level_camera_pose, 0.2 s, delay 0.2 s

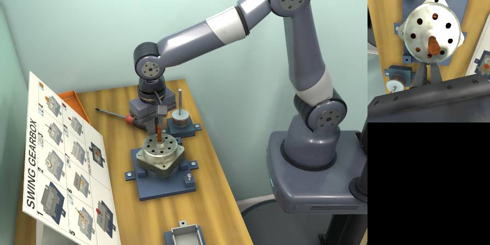R -84 707 817, 1 100 1, -80 1 -60, 11. Base. Camera 791, -1 63 77, 100 1 0
R479677454501600501420501440011 B500500500

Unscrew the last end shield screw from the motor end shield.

R480677455501600500400501495025
